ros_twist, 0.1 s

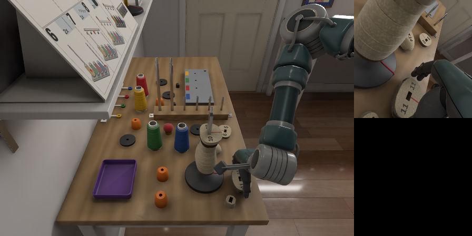R 356 -291 28, -6 -2 -100, 19 -98 1, 89, tips 15 -5 124, 23 98 125, 6 99 125, -10 40 65, -21 39 59. Base. Camera 475 139 591, 13 -76 -63, -99 -16 -1

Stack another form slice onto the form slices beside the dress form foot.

twist: {linear: {x: 0.011, y: 0.001, z: 0.161}, angular: {x: 0.00, y: 0.00, z: 0.00}}
gripper: {position: 0.089}
thumb: {thumb_x: 0.000, thumb_y: 0.000, thumb_z: 0.000}
index: {index_x: 0.000, index_y: 0.000, index_z: 0.000}
middle: {middle_x: 0.000, middle_y: 0.000, middle_z: 0.000}
ring: {ring_x: 0.000, ring_y: 0.000, ring_z: 0.000}
little: {little_x: 0.000, little_y: 0.000, little_z: 0.000}
cmd_vel: {linear: {x: 0.000, y: 0.000}, angular: {z: 0.00}}
